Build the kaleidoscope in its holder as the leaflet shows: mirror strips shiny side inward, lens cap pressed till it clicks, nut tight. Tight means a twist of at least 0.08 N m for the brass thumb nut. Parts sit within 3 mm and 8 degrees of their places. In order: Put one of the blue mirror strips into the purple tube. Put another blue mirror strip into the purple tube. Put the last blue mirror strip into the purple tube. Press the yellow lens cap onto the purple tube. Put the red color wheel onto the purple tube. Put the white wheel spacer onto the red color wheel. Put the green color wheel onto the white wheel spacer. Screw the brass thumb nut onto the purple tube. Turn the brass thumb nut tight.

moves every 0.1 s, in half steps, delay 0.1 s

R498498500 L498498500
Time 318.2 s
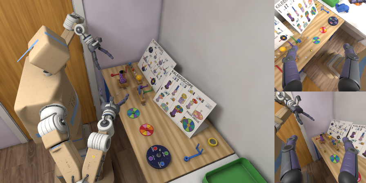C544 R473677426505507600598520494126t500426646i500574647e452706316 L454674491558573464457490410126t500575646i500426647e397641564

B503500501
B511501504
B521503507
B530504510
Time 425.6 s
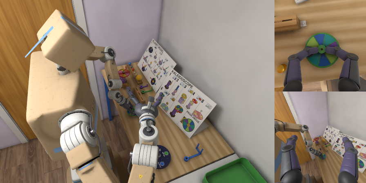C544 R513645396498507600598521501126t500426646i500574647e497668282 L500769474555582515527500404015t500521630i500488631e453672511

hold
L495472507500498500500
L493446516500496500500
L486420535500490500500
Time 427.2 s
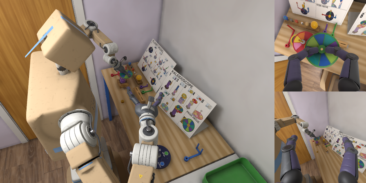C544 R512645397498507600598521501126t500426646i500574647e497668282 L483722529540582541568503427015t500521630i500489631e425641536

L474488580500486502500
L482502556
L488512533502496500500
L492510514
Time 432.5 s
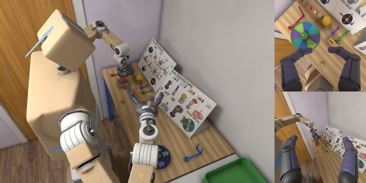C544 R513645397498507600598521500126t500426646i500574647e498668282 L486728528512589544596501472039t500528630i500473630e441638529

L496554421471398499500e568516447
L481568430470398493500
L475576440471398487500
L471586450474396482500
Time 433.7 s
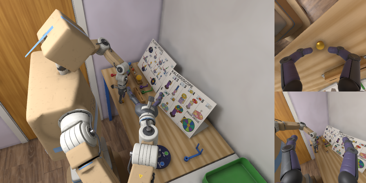C544 R513645397498507600598521500126t500426646i500574647e497668282 L477772502499600500521500598039t500528630i500473630e443665523

hold
hold
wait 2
L498496502
hold
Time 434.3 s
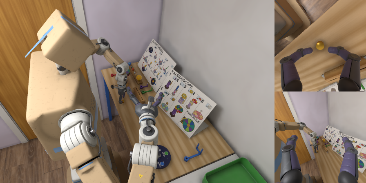C544 R513645397498507600598521501126t500426646i500574647e497668282 L477772502500600500522500598039t500528630i500473630e443665523

hold
hold
L498510500
L498520500
L496522499
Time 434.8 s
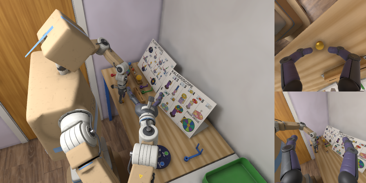C544 R512645397498507600598521501126t500426646i500574647e497668282 L477773502500600500522500598039t500528630i500473630e443665523

L496518499
L498512500
L498506500
L498502498
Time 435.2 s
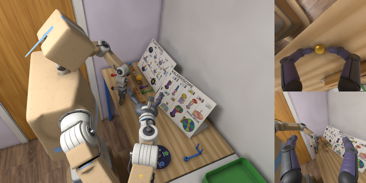C544 R512645397498507600598521501126t500426646i500574647e497668282 L477777502500600500522500598039t500528630i500473630e443668522

hold
hold
Lt500495500i500505500
hold
hold
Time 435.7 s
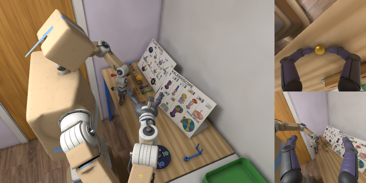C544 R513645397498507600598521501126t500426646i500574647e497668282 L477777502500600500522500598037t500527630i500473630e443669522

Lt500498500i500505500
Lt500498500i500505500
Lt500498500i500505500
Lt500497500i500505500
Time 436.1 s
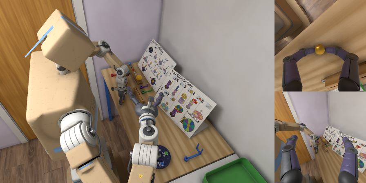C544 R513645397498507600598521501126t500426646i500574647e497668282 L477777502500600500522500598025t500522630i500480630e443668522

Lt500497500i500505500
Lt500501500i500501500
Lt500499499i500503498
Lt500497497i500506496
Lt500495497i500508496
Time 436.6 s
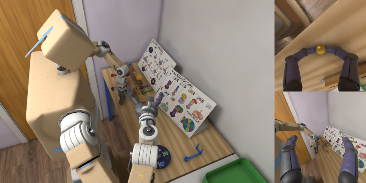C544 R512645397498507600598521501126t500426646i500574647e497668282 L477777502500600500522500598023t500522630i500482631e443668522

Li500507497
L498492500t500495498i500508497
L498486500
L498480500
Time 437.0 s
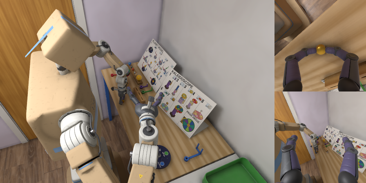C544 R513645397498507600598521501126t500426646i500574647e497668282 L476777502500600500522500598020t500521629i500484630e443668522

L498476498
L498472500
L500472500
L498478500
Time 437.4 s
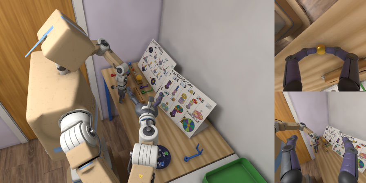C544 R512645397498507600598521501126t500426646i500574647e497668282 L477773502500600500522500598020t500521630i500484630e442666523

L498484500
hold
hold
hold
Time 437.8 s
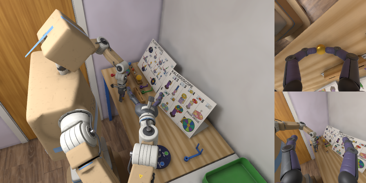C544 R513645397498507600598521501126t500426646i500574647e497668282 L477770502500600500522500598020t500521630i500484630e442664524

L500478500500494500500
L502454502500484500500
L507430507500458500500
L515414516500430500500
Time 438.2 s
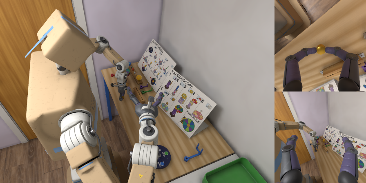C544 R513645397498507600598521501126t500426646i500574647e497668282 L477766502500600500517500599020t500521630i500484630e441662525

L523410526500408500500
L528410540500394500500e502460510
L529418548500388500500e503458508
L526426556500386500500e505448507
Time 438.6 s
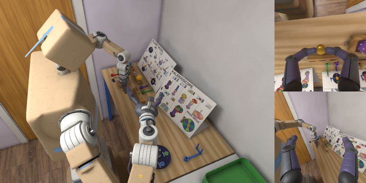C544 R512645397498507600598521501126t500426646i500574647e497668282 L481749507500600500459500591020t500521630i500484630e439655529

L521434561498388500500e505444505
L516436568498386500500e503436504
L507438574500386500500e499438504
L497442576502390502500e496452501
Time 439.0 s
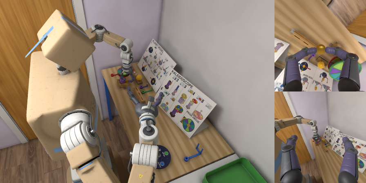C544 R513645397498507600598521501126t500426646i500574647e497668282 L487735520500600499406501534020t500521630i500484630e439643531

L485446576500398502500e485462507
L477452575500408500500e479472508
L467464567502424500500e475478509
L465478553502444500500e475488509
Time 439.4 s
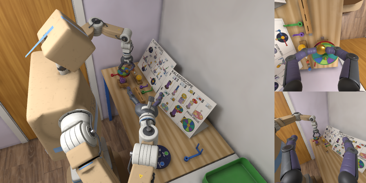C544 R512645397498507600598521501126t500426646i500574647e497668281 L484723537500600499410500456020t500521630i500484630e433633533

L470494536502468500500e485496505
L477504520
L487506506
hold
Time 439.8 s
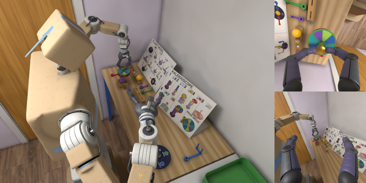C544 R512645397498507600598521501126t500426646i500574647e497668281 L479723544500600500421500439020t500521630i500484630e430633534

hold
L498496498500500500500
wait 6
L497504494
L497510492
